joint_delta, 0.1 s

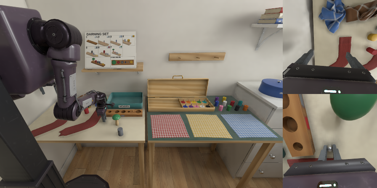R joints -12 -9 -2 86 30 -71 62, 361 -196 819, 0 0 -100, -100 0 0, 17. L joints 18 -4 23 82 -58 -102 36, 507 276 984, 0 0 -100, 0 -100 0, 110. Torso joints 944. Base. Camera -435 -520 1482, 88 3 -48, 2 -100 -2

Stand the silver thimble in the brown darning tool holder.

R495519489542517459492496 B500500500
